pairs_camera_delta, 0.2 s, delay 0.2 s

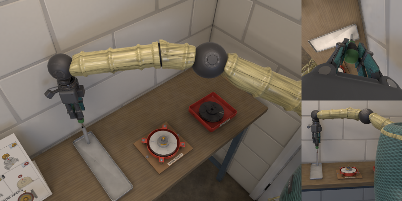R -292 41 1028, 1 66 75, -6 -75 66, 28. Base. Camera 1042, 0 -65 -76

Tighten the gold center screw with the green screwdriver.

position x=+12 y=-55 z=-63 rotation rx=-0.1 ry=-2.3 rz=-2.6 grip=-27 | base forward=+0 left=+0 turn_left=+0.0
